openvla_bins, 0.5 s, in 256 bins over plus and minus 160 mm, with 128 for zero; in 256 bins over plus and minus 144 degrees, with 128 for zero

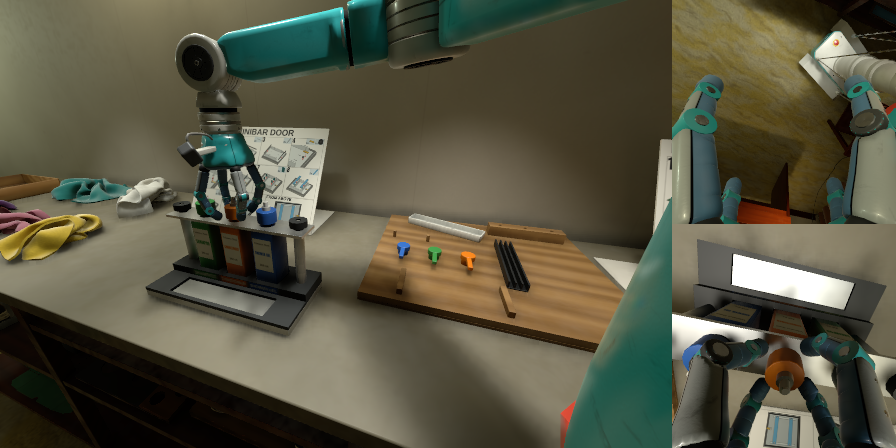R -175 -25 458, 0 92 40, -61 -31 73, 42, tips 0 -28 123, 28 0 123, 0 28 123, -28 0 123. L -403 -52 -151, 0 92 39, 70 -28 66, 126, tips 0 73 123, 73 0 123, 0 -73 123, -73 0 123. Base. Head -46 23. Camera 1111, 0 -92 -39

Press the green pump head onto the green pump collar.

128 112 121 128 128 128 84 128 128 128 128 128 128 128 128 128 128 128 128 128 128 128 128 128 128 255 128 128 128 128 128 128 128 128 128 128 128 128 128 128 128 128 128
